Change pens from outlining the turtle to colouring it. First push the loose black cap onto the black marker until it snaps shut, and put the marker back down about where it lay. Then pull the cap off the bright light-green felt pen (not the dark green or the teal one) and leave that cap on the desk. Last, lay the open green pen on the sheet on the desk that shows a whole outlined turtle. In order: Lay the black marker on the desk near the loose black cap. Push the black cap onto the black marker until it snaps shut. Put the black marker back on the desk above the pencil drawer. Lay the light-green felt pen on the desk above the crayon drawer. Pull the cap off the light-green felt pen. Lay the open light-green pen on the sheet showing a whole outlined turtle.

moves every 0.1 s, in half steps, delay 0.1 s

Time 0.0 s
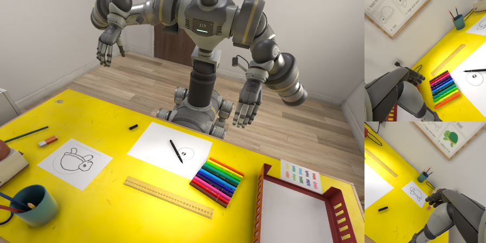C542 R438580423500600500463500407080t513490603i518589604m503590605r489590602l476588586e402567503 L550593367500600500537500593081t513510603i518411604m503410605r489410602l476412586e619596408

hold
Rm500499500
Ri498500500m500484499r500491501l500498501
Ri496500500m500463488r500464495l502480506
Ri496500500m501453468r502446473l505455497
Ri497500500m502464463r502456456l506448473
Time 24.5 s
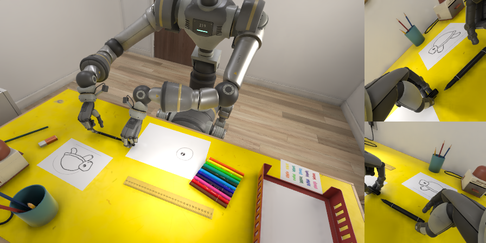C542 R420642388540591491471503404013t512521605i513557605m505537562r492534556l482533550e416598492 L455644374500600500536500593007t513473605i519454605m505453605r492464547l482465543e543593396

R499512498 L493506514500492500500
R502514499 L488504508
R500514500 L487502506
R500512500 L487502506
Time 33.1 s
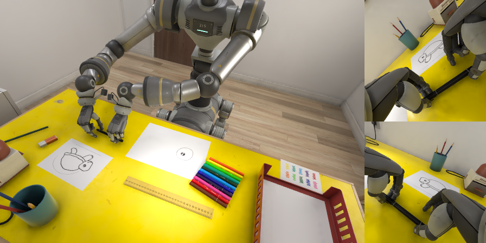C542 R419645387539591490472502404022t512514604i513562606m505536562r492534554l482533550e416599492 L440646380500600500532500595005t505472604i519456605m505454605r491464547l481465543e526590404

R505518502504500498500i500499500 L502516504
R507518501t500504500i500498500 L503512503t509482495i499507497
R505514502504498498500t501504500 L506508499
R505506502t501504500i500498500 L505504498t507483495
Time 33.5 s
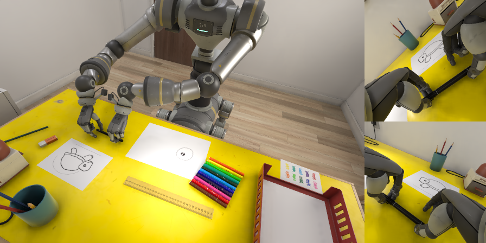C542 R419645387539591490472502404018t512518605i512561606m505536562r492534556l482533550e416599491 L440646380500600500532500595006t508472604i520455605m507453605r491464547l481465543e527590403

R505494502i500497500 L507502497t505483495i498509497
R503480501t500503499i500497499 L507500497
R497464499t500501500i500499500 Lm498507497
R488460508501504502500t500499500i500501500
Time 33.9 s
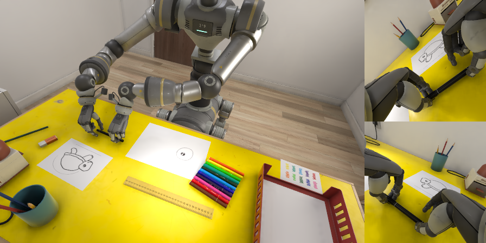C542 R419642387540591492473503404013t513522604i513558605m505536562r492534556l482533550e415597492 L442645379500600500532500595005t508472605i520455606m507454605r491464547l481465543e529590402

R474464520503510503500
R454470534504516505500i500501500 L501500502
R437474541503520507500 L503492501
R439478540502520505500 L510480498
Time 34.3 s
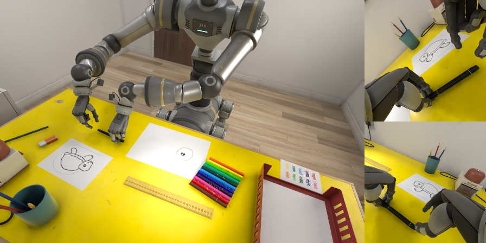C542 R412634392536593490464504407015t513520604i513560606m505536562r492534556l482533550e411591498 L442644379500600500532500595005t508472604i520455606m505453605r491464547l481465543e529590402

R453484532502516505500 L519470494e523484472
R473492519502510504500 L534468487500502500500e536482462
R488498508 L545470484500506500500
L564478480502516499500
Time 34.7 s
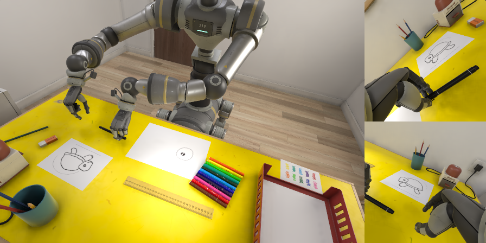C542 R403631398532594487455503411015t513520604i513560606m505536562r492534556l482533550e409586503 L447638377500600500533500594005t508472604i520455606m505453605r491464547l481465543e536587395

L584490473502526499500
L602500468502534499500e624494453
L608504467500536500500e631488459
L608502467500538500500t505484495i498508497m499508496e631482470
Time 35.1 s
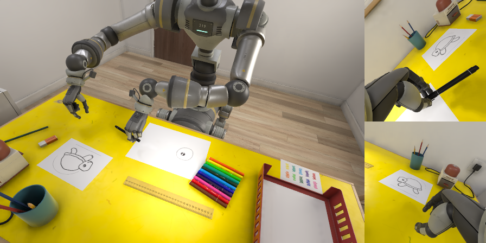C542 R403631398532594487455503411015t513520604i513560606m505536562r492534556l482533550e409586503 L466635371500600500552500586005t508472604i520455606m505453605r491464547l481465543e561586385

L608506467502538499500e628480482
R500502500 L607502465502536499500e623472491
L607504465502536499500e618468500
L595508468500532500500e599470506
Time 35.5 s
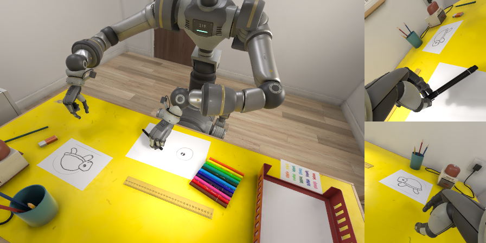C542 R403631398532594487455503411015t513520604i513560606m505536562r492534556l482533550e409587503 L489636365501600500573499568005t507472604i520455606m505454605r491464547l481465543e588580383

L577516476500522500500e575480510
L556524484502512499500e549490511
L540530486t504485495
L528530490
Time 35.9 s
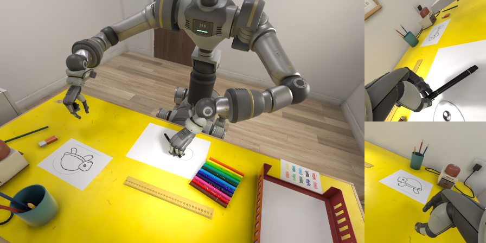C542 R403631398532594488455503411015t513520604i513560606m505536562r492534556l482533550e409587503 L504639360501600500582499557005t507472604i520455606m505454605r491464547l481465543e600578385

L517526494500500500500
L507520497
L504516498
L500510500
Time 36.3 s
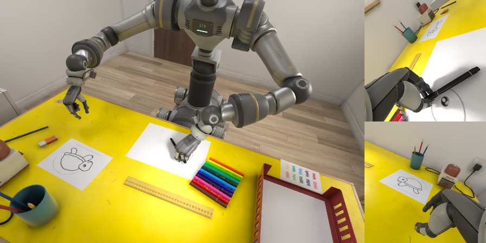C542 R403631398532594488455504411015t513520604i513560606m505536562r492534556l482533550e409587503 L507644359501600500582499557005t506472604i519456606m505454605r491464547l481465543e601579386

hold
hold
hold
Lt502492498i499504498m500504498
Lt500501500i500501500m500501500
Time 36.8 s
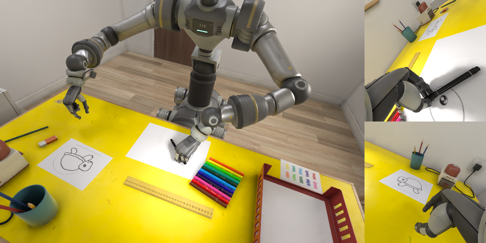C542 R403631398532594488455504411015t513520604i513560606m505536562r492534556l482533550e409587503 L507645359501600500582499557005t506472604i519456606m505454605r491464547l481465543e601579386

Li500499500m500499500
Li500499500
Lt501500500i500498500m500498500
hold
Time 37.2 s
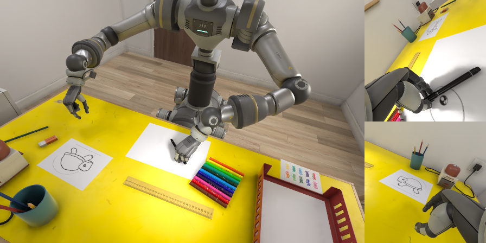C542 R403631398532594488455504411015t513520604i513560606m505536562r492534556l482533550e409587503 L507645359501600500582499557008t506474604i519454606m505452605r491464547l481465543e601579386

Lt501504500i500495500m500495500
Lt503506500i500490500m500492500r500500501l500500501
Lt505508500i500488500m500490500r500502505l501502505
Lt505505500r500501504l501501503
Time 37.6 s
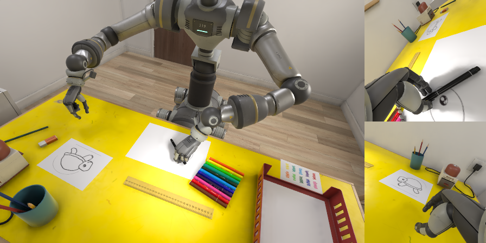C542 R403631398532594488455504411015t513520604i513560606m505536562r492534556l482533550e409587503 L507645359501600500582499557019t508478605i520447606m505446605r491464547l481465543e601579386

Lt503502500r500501506l501501505
Lt502500500r500501504
Lr500501504l500501503
Ll500500501
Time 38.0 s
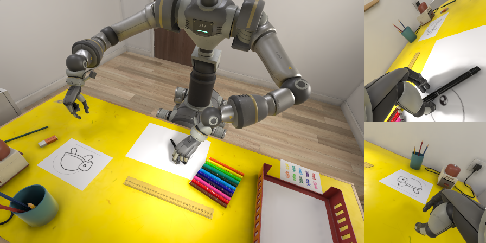C542 R403631398532594488455504411015t513520604i513560606m505536562r492534556l482533550e409587503 L507645359501600500582499557028t512482605i520441606m505441605r491466554l482467549e601579386

Ll500500501
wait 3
L500496500
L500490500
L500482500
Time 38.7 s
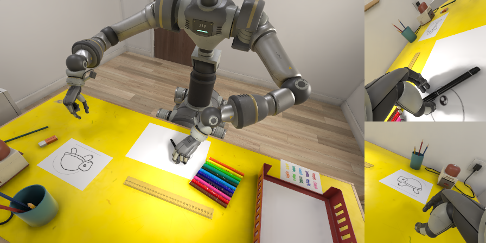C542 R403631398532594488455504411015t513520604i513560606m505536562r492534556l482533550e409587503 L507644359501600500582499557028t512482605i520441606m505441605r491466555l482467550e601579386

L502474499
L511468495
L528466490
L552468483500498500500
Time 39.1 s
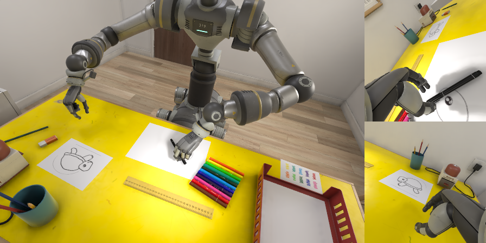C542 R403631398532594488455504411015t513520604i513560606m505536562r492534556l482533550e409587503 L510638357501600500582499557028t512481605i520441606m505441605r491466555l482467550e604576386

L574472475500494500500e560466517
L590478471500486500500e568466524
L596488470500476500500e567476532
L596498470500468500500e562484536
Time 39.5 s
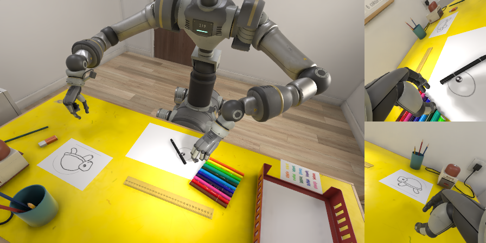C542 R403631398532594488455504411015t513520604i513560606m505536562r492534556l482533550e409587503 L528633352501600500576499565028t512481605i520441606m505441605r491466555l482467550e618569391

L596500470500466500500e556484536
L594500471500466500500
L593504472500468500500
L578512474500474500500
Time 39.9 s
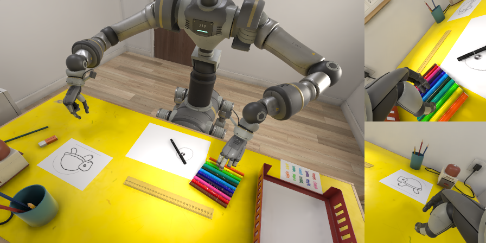C542 R403631398532594488455504411015t513520604i513560606m505536562r492534556l482533550e409587503 L548633346500600500557500582028t512481605i520441606m505441605r491466555l482467550e629566399

L557520476500484500500
L536524482
L521522488
L513516494
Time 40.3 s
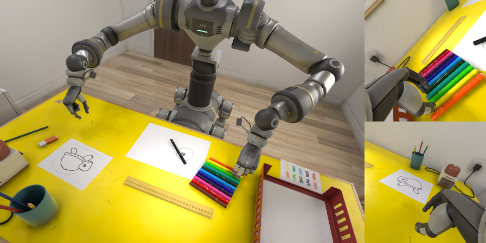C542 R403631398532594488455504411015t513520604i513560606m505536562r492534556l482533550e409587503 L557638342500600501551500586028t512481605i520441606m505441605r491466555l482467550e632566402

hold
hold
hold
L497502499500498500500t500496500i500506500m500504500
L497502497t500494500i500507500m500505500
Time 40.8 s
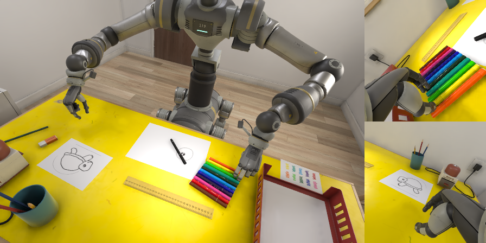C542 R403631398532594488455504411015t513520604i513560606m505536562r492534556l482533550e409587503 L558638341500600500551500586028t512481605i520441606m505441605r491466555l482467550e632567402

L496504495i500507499m500505500
L496506495t500495500i500507499m500505500
L495506498t500496500i500506500m500505500
L495506498500498500500t500496500m500505500
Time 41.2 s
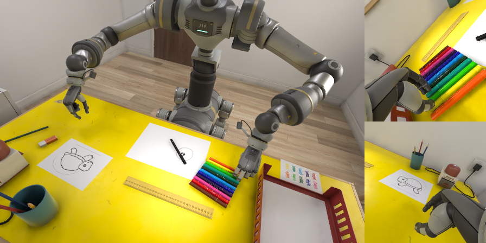C542 R403631398532594488455504411015t513520604i513560606m505536562r492534556l482533550e409587503 L557639341500600500551500586014t513475605i520450605m505447605r491466555l482467550e631567401

L495506498t500495500i500505500m500505500
L495508498t500495500i500506500m500505500
L497508499t500495500m500505500
L499508498t500495500m500506500
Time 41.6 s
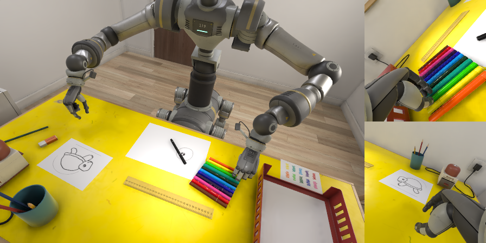C542 R403631398532594488455504411015t513520604i513560606m505536562r492534556l482533550e409587503 L556641340500600500550500587003t513470605i520455606m505453606r491466555l482467550e630568400

L500506500t500495500i500502499
L500506500t500497499i500502499m500502499
L500506500t500495498i499503499m500502498r500500498l501500499
L500506500t500495498i499503499l501500498
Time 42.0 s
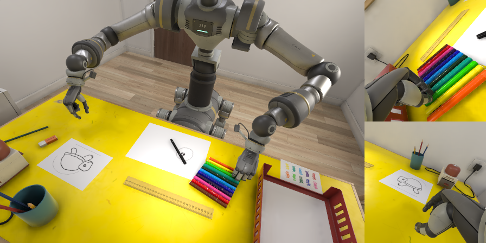C542 R403631398532594488455504411015t513520604i513560606m505536562r492534556l482533550e409587503 L556642340500600500550500587000t513466605i520458605m505457605r491466555l482467550e629569400

Lm500502499r500500497
Ll500500498
Lr500499498
Ll500499499
Lr500499499l500499499
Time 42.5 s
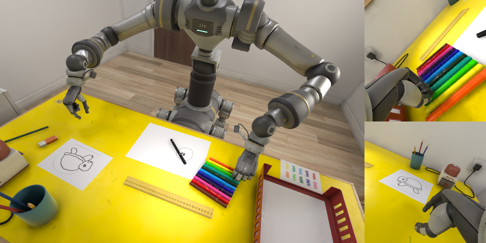C542 R403631398532594488455504411015t513520604i513560606m505536562r492534556l482533550e409587503 L556643340500600500550500587000t512465604i520458605m505458605r491465552l482466547e629569400

hold
Lr500500499
hold
Lt500502500i501496501m500496501r500500501l501501501
Lt500512501i502486501m500486501r500501502l500500501
Lt500519501i502478501m501481501r500502503l500500501
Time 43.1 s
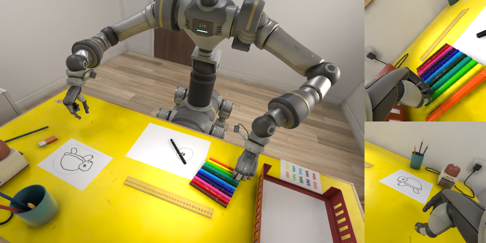C542 R403631398532594488455504411015t513520604i513560606m505536562r492534556l482533550e409587503 L556643340500600500550500587001t512468604i520454606m505453605r492466552l482467547e629569400

Lt500517500i500484500m500483500r500501503l500500501
Lt500511499i500487498l500500501
Lt500506499i499492498l500500501
R500500500 Lt500505500i499496499r500499501l500500501
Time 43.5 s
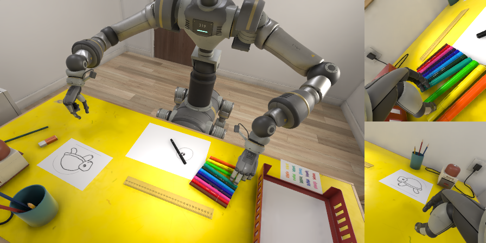C542 R403631398532594488455504411015t513520604i513560606m505536562r492534556l482533550e409587503 L556643340500600500550500587035t513484604i521436605m505437605r492467555l482466548e629569400

Lt500504500i499499501
Li500501501
Li500502501l500500501
Li500501500
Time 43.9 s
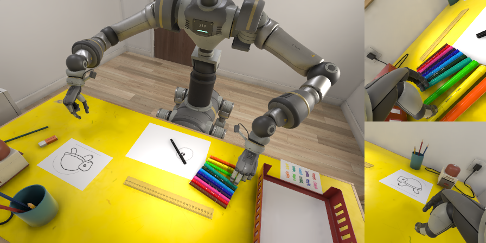C542 R403631398532594488455504411015t513520604i513560606m505536562r492534556l482533550e409587503 L556643340500600500550500587038t513487604i520436605m505436605r492466556l482466549e629569400

Lt500499500
L500502500
Ll501501500
L500504500t500498501
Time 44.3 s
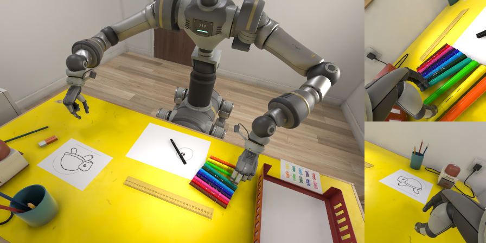C542 R403631398532594488455504411015t513520604i513560606m505536562r492534556l482533550e409587503 L556643340500600501550499587038t513487604i520437605m505436605r492466556l482467550e629569400

hold
Lt500497501
Lt500497500
hold
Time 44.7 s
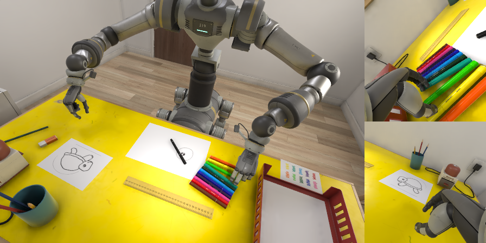C542 R403631398532594488455504411015t513520604i513560606m505536562r492534556l482533550e409587503 L556642340500600501550499587036t513486605i520437605m505436605r492466556l482467550e629569400

hold
L500506500t500499500
Lt500497500i500503500m500504500
Lt500496500i500505500m500505500
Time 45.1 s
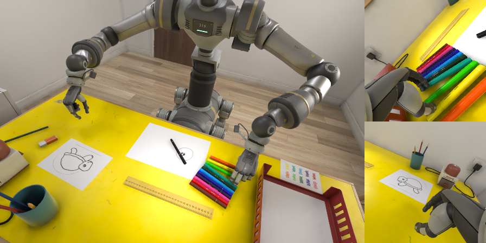C542 R403631398532594488455504411015t513520604i513560606m505536562r492534556l482533550e409587503 L556643340500600501550499587032t512482604i520437605m505437605r492466556l482467550e629569400

L503506501t500496500m500505500
Lt501500500m500502500
Lt501496499i500502499m500503499r500500499
Lt500501500i500501500m500501500r500501500
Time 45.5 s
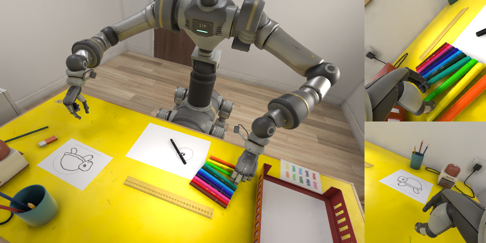C542 R403631398532594488455504411015t513520604i513560606m505536562r492534556l482533550e409587503 L556643340500600500550499587022t513477604i520443605m505443605r492466555l482467550e629570400

Lt500499500m500501500r500501500
Lt500496499i500502500m500502499r500500499l500500499
Lt500492498i499504499m500504498r500500497l500500498
Lt500502500i500499500m500499500r500499500l500500501
Lt500500501i500501500m500501500l500500501
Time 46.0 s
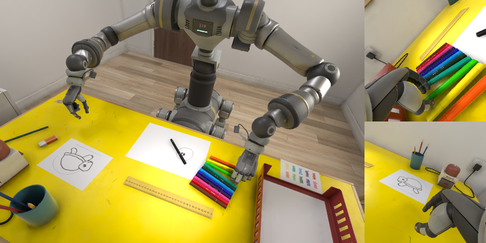C542 R403631398532594488455504411015t513520604i513560606m505536562r492534556l482533550e409587503 L556643340500600500550500587015t513473603i519445605m505445604r492467554l482467548e629569400

Lt500496500i500502500m500502500r500499499l500499499
L501504502l501500498
L502506504t500503501i500499501m500499501r500500501l500500501
L502508504r500500502
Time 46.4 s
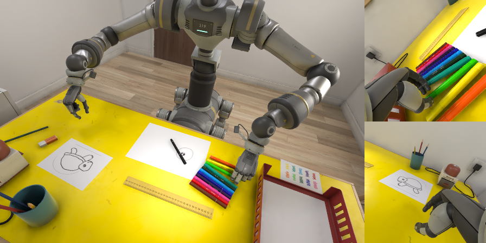C542 R403631398532594488455504411015t513520604i513560606m505536562r492534556l482533550e409587503 L556644340500600500550500587012t513471603i519446605m505446604r492466554l482467548e629570400

L502508504
L501506502
hold
L500502500
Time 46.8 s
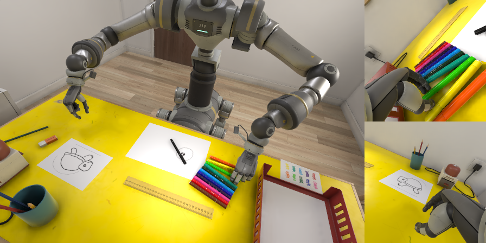C542 R403631398532594488455504411015t513520604i513560606m505536562r492534556l482533550e409587503 L557645341500600500550500587020t513477605i520444606m505444605r492466555l482467550e629570401

hold
hold
hold
Lt500495500i500505500m500503500
Lt500493500i500506500m500505500
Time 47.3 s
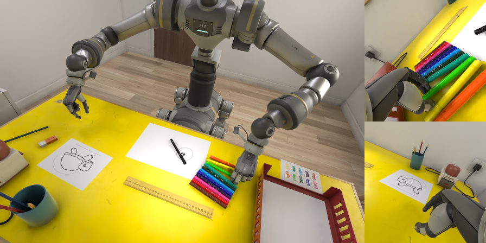C542 R403631398532594488455504411015t513520604i513560606m505536562r492534556l482533550e409587503 L557645341500600500550500587020t513477605i520444606m505444605r492466555l482467550e629570401

Li500507500m500505500
Lt500494500i500507500m500505500
Lt500499499i500502499m500505500
L500504500t500496499i500504499m500501500
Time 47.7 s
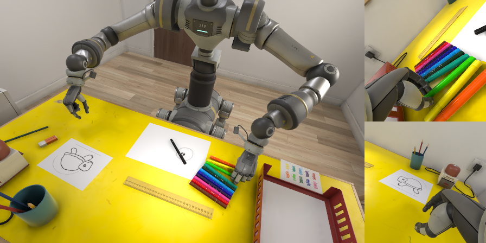C542 R403631398532594488455504411015t513520604i513560606m505536562r492534556l482533550e409587503 L557645341500600500550500587009t513472605i520450607m505450606r492466555l482467550e629570401

L500506500t501491497i499505498m500502498r500500499l500500499
L500506500t501486496i499506498m500503498r500500497l501500498
Lt501484495i499507498m499505498
Lm499505498l501500498
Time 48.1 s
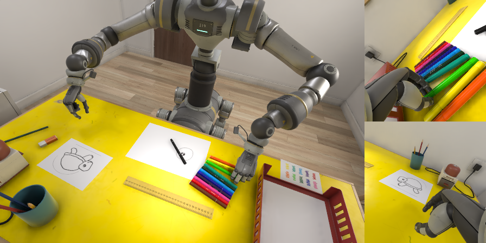C542 R403631398532594488455504411015t513520604i513560606m505536562r492534556l482533550e409587503 L556645341500600500550500587008t512471605i520451606m506450605r492466554l482467549e629570401

L501506502t502486495r500500498l501500498
Lr500500498
hold
Li498507497r500500498l500500498
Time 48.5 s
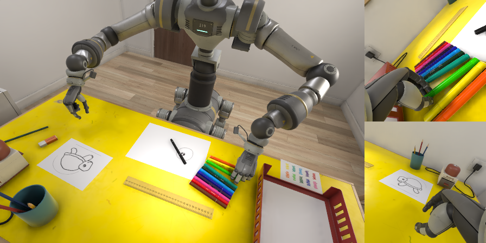C542 R403631398532594488455504411015t513520604i513560606m505536562r492534556l482533550e409587503 L556645341500600500550500587007t512471605i520452606m505450605r492466551l483467547e629570401

hold
hold
L500502500r500500498l500499498
L500496500
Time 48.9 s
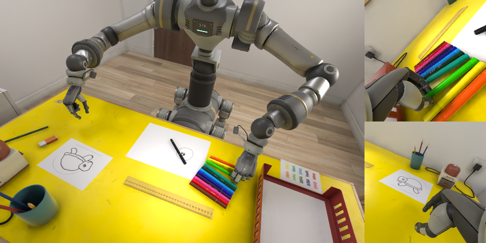C542 R403631398532594488455504411015t513520604i513560606m505536562r492534556l482533550e409587503 L556645341500600500550500587007t512471605i520451606m505450605r492466549l482467545e629570401

L498484501
L495472502
L487462506r499499499l500499499
L474458511
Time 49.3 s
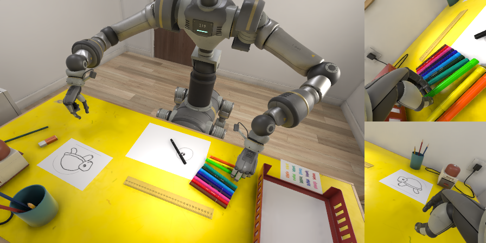C542 R403631398532594488455503411015t513520604i513560606m505536562r492534556l482533550e409587503 L555640342500600500550500587007t512470605i520451606m505450605r492466548l482466543e630569401

L456460515
L435470522
L416486527500498500500t503487496r500499499
L403494528e441526461
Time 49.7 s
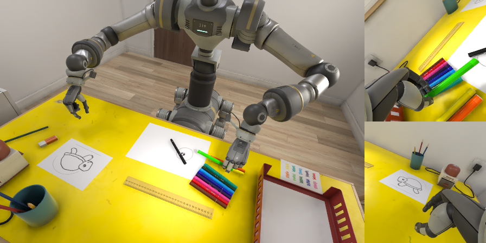C542 R403631398532594488455504411015t513520604i513560606m505536562r492534556l482533550e409587503 L542634346500600500550500587007t512471605i520451606m505450605r491465547l482465543e625571397

L396500531500498500500e429528459
L393500530e422530463
L394502532500498500500e415532466
L394502532e410532470
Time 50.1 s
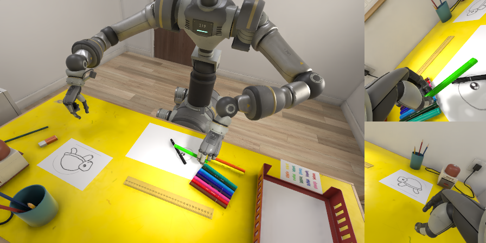C542 R403631398532594488455503411015t513520604i513560606m505536562r492534556l482533550e409587503 L520634353500600500548500588007t513471605i520451606m505450605r491464547l482465543e608577388

L393502530500498500500e405530474
L393500530e401526481
L394500532500498500500e399522486
L393502530e397518491
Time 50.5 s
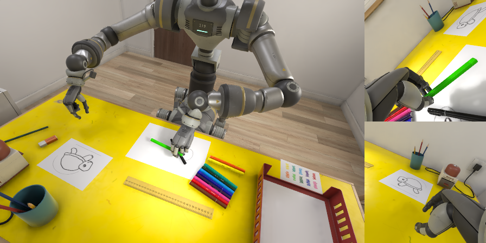C542 R403631398532594488455503411015t513520604i513560606m505536562r492534556l482533550e409586503 L497634359500600500547500588007t513471605i520451606m505450605r491464547l482465543e587583384

L393502530500498500500e395516496
L396500531e394514504
L396500531498498501500e395510510
R504500498 L396502531e396506518
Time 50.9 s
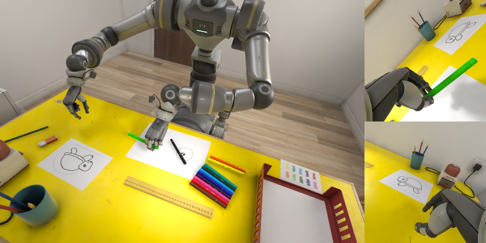C542 R403631398532594488455504411015t513520604i513560606m505536562r492534556l482533550e409587503 L474634366500600500546500589007t513471605i520451606m505450605r491464547l482465543e565585384

R509502496499500498500 L401504529500498500500e399504523
R527506486498498495500 L414508528e411504527
R550510475496494491500 L430516525e429506527
R568516465495492489500 L444524523t501487495m500505497r500499500e444508527
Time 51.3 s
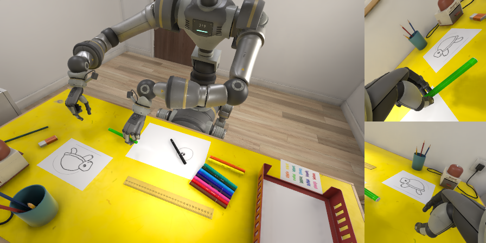C542 R409632395536592487457504410015t513520604i513560606m505536562r492534556l482533550e410589501 L455636372501600500545500589007t513471605i520451606m505450605r491464547l482465543e545586390

R571520464495492489500 L455526522e453508528
R562524468497496493500 L463526521e463510525
R544522476498498496500 L472526515e470508522
R530522484 L480524509e479508516
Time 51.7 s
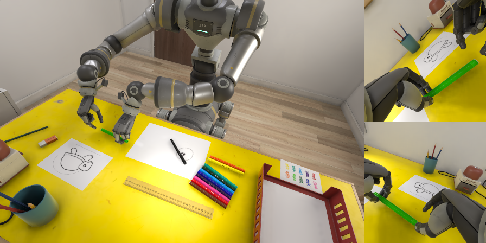C542 R422637389541590486461504408015t513520604i513560606m505536562r492534556l482533550e414596495 L447642376501600500545500589007t513471604i520451606m505450604r492464547l482465543e537588395

R518514492 L489518505
R511510495 L497514503
L500508500
L500506500
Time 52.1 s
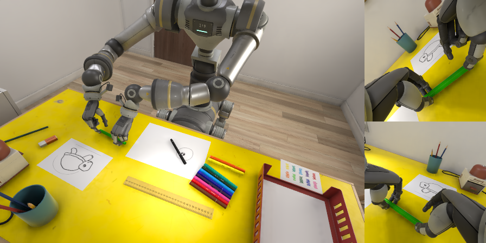C542 R425639387541590486461504408015t513520604i513560606m505536562r492534556l482533550e416598494 L445645376500600500545500589007t512471604i520451606m505450604r492464547l482465543e535589397

hold
hold
hold
R501506502500502500500
R503514503500506500500
